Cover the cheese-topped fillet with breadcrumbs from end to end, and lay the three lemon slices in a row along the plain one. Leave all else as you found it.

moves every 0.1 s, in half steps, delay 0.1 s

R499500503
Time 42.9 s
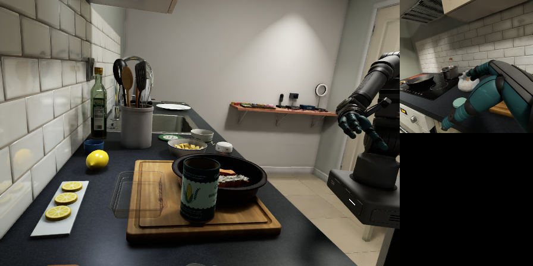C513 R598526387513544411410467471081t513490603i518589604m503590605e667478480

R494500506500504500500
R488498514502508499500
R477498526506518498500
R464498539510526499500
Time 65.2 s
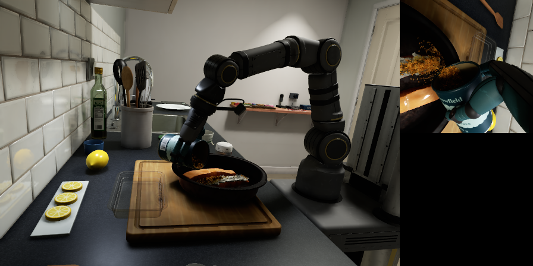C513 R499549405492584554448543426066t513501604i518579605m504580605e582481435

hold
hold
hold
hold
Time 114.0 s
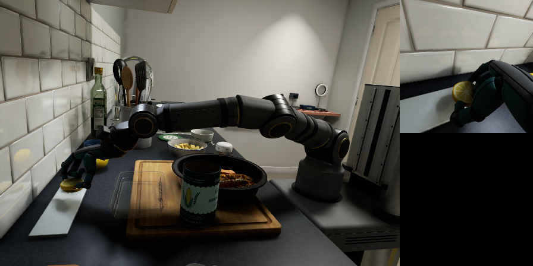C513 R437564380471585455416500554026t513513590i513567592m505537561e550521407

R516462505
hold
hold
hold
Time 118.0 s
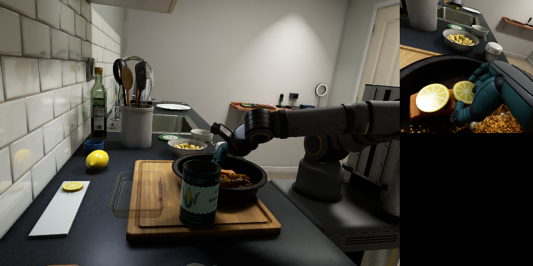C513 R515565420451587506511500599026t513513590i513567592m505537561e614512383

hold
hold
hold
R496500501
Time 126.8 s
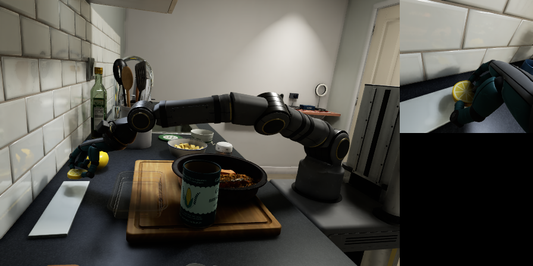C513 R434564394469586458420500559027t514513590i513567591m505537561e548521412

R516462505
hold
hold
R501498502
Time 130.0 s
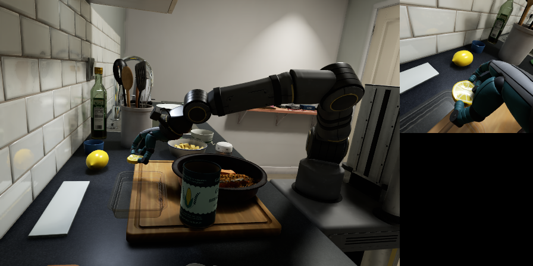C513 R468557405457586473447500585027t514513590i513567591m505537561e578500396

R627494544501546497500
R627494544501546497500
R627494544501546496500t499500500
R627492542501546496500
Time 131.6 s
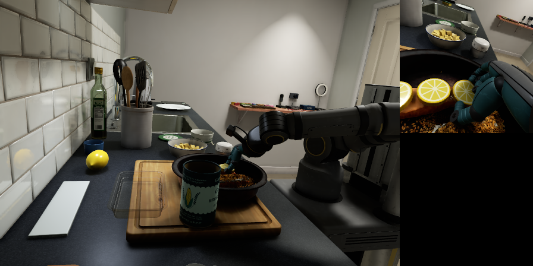C513 R526566425453588508515499599027t513513590i513567591m505537561e623512386

Rt499500500
hold
hold
hold
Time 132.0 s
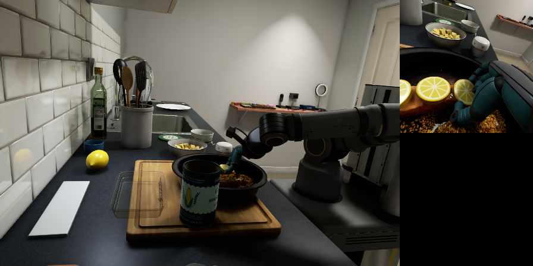C513 R526567425453588508515500599027t513512590i513567591m505537561e623512386

hold
R496502501
hold
hold
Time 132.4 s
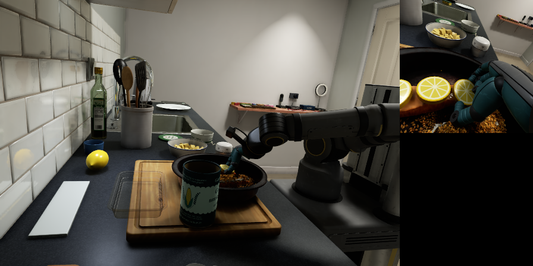C513 R526567425453588507515500599027t513512590i513567591m505537561e623512386

hold
hold
hold
hold
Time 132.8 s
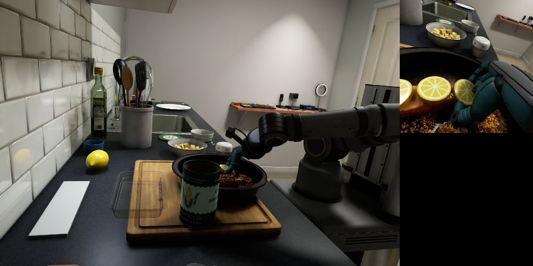C513 R526567425453588507515500599027t513512590i513567591m505537561e623512385

hold
hold
hold
hold
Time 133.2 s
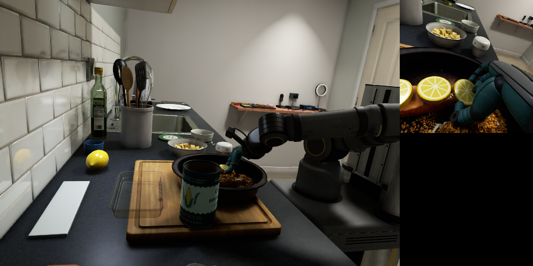C513 R526567425453588507515500599027t513512590i513567591m505537561e623512385

hold
hold
Rt500502500i500498500
Rt501508499i501491499m500499499e501518491
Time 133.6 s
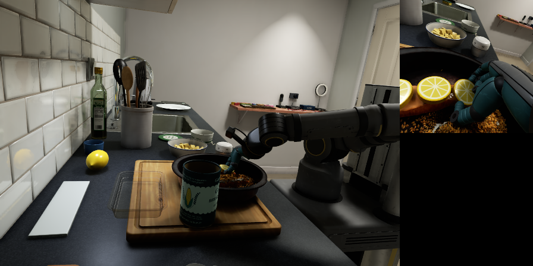C513 R526567425453588507515500599027t513512590i513567591m505537561e623512385

Rt502517496i503483495m500500497e503546478
Rt502524492i504477490e502574468
Rt502524492i504478490m500500497e500586466
Rt501517494i502487495m500500498e497592470
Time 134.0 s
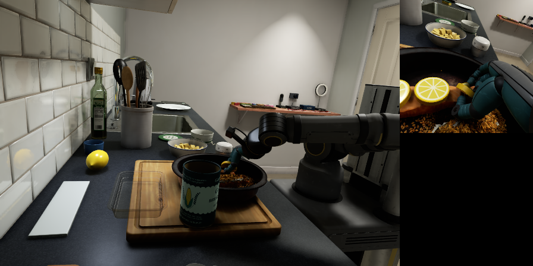C513 R526567425453588508515499599007t514525588i515553587m505537558e623518383

Rt501508499i501494500m500500498e490598474
Rt500503501i500497502m500500498e487598479
Rt499499501i500500501m500500499e484598484
R499498503t498493503i499505502m500500501
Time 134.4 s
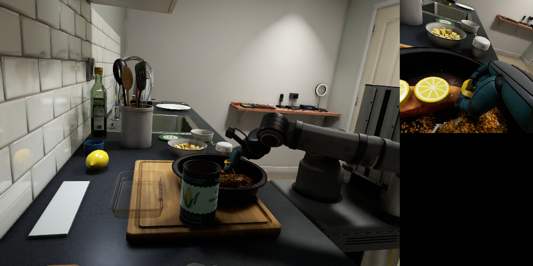C513 R526567425453588508515499599000t516531588i515550590m505538554e622535378

Rt498485506i498515505
R499496503t498479506i498520505m500499505e495512497
R499494503t498480504i498519504m500499508
R498484501t498485502i499514502
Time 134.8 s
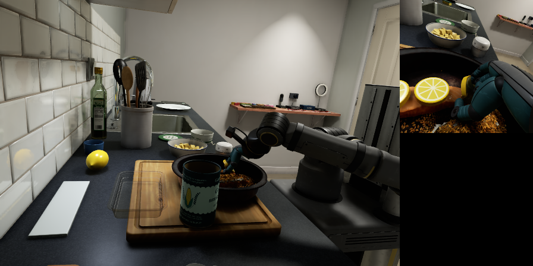C513 R526567425453588508515500599026t514514594i513568595m505537557e621543377

R499472503i500507501
R503452503t500498500i500501500
R510436505t500501500i500497500
R534426508
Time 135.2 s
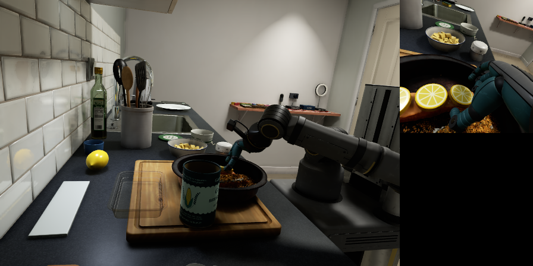C513 R527561425453588507515500599040t513503595i513576596m505537562e620542376

R561424512i500498500
R587428516
R603434520e558522526
R603440522e541550518
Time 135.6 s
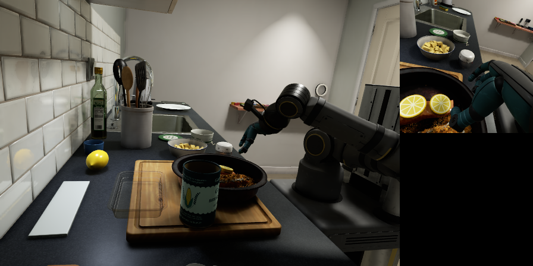C513 R537548427453588507515500599038t512505595i513574596m505537562e626539378

R596448520e523564512
R576460514e502554506
R554472510e501536504
R530484507
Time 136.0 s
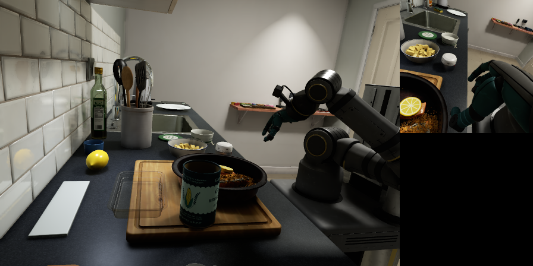C513 R553540430453588507515500599038t512505595i513574596m505537562e632548381

hold
hold
hold
hold
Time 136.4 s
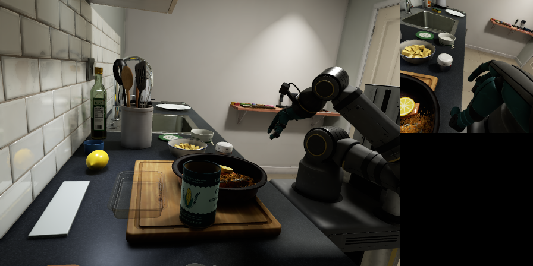C513 R556538430453588507515500599038t512505595i513574596m505537562e632550381

hold
hold
hold
hold
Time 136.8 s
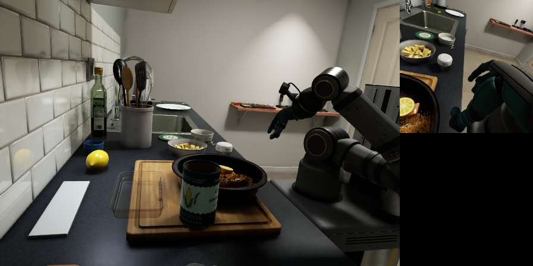C513 R556538430453588508515500599038t512505595i513574596m505537562e632550381

hold
hold
hold
hold
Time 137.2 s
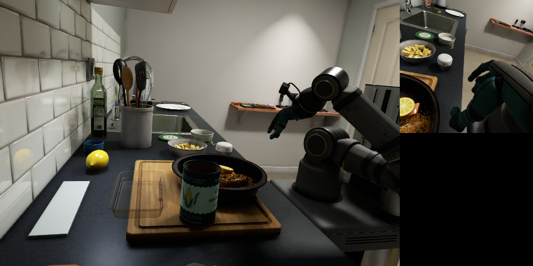C513 R556538430453588508515500599038t512505595i513574596m505537562e632550381

hold
hold
hold
hold
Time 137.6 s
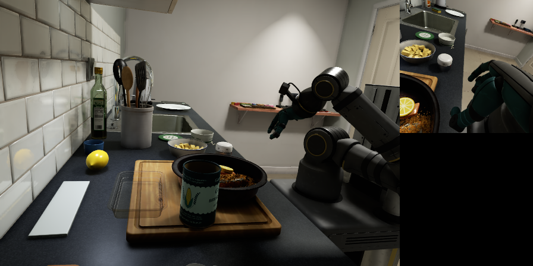C513 R556538430453588508515500599038t512505595i513574596m505537562e632550381

hold
hold
hold
hold
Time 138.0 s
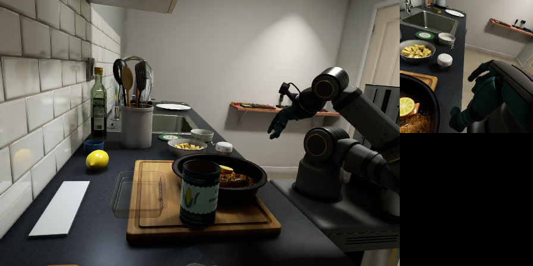C513 R556538430453588508515500599038t512505595i513574596m505537562e632550381

hold
hold
hold
hold
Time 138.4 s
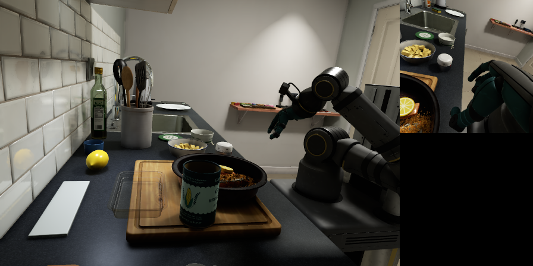C513 R556538430453588508515500599038t512505595i513574596m505537562e632550381

hold
hold
hold
hold
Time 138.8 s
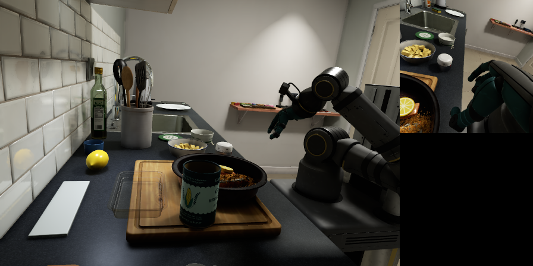C513 R556538430453588508515500599038t512505595i513574596m505537562e632550381

hold
hold
hold
hold
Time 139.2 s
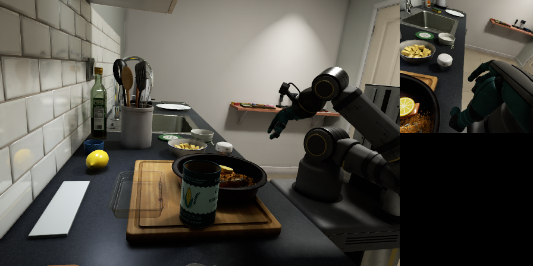C513 R556538430453588508515500599038t512505595i513574596m505537562e632550381

hold
hold
hold
hold
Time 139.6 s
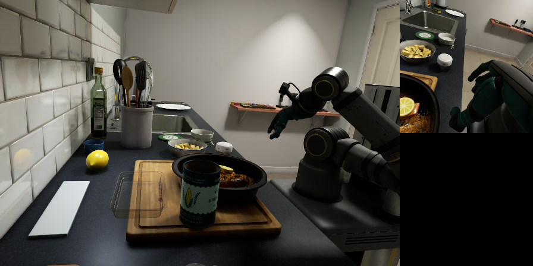C513 R556538430453588508515500599038t512505595i513574596m505537562e632550381

hold
hold
hold
hold
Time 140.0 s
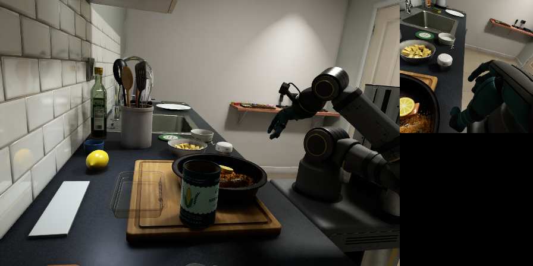C513 R556538430453588508515500599038t512505595i513574596m505537562e632550381

hold
hold
hold
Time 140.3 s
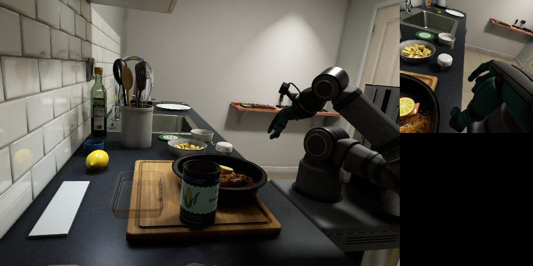C513 R556538430453588508515500599038t512505595i513574596m505537562e632550381

hold
hold
hold
hold
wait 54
done
